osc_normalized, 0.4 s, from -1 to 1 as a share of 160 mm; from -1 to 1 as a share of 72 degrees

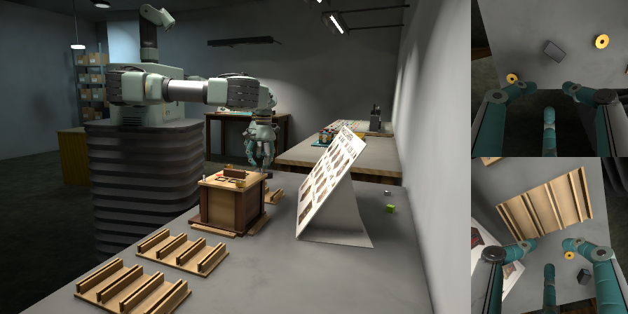R 445 43 116, 0 -1 -100, -40 91 -1, 44, tips 0 -30 147, 26 15 147, -26 15 147. L 399 266 108, 0 -1 -100, 26 -97 1, 44, tips 0 30 147, 26 -15 147, -26 -15 147. Base. Camera 556 -1059 387, -19 96 -22, 98 19 1

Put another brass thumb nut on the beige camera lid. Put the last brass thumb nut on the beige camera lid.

[-0.009, 0.427, -0.306, 0.001, 0.003, 0.015, 0.39, 0.000, 0.000, 0.000, 0.000, 0.000, 0.000, 0.000, 0.000, 0.000, 0.061, 0.411, -0.278, -0.004, 0.001, 0.012, 0.38, 0.000, 0.000, 0.000, 0.000, 0.000, 0.000, 0.000, 0.000, 0.000, 0.000, 0.000, 0.000]
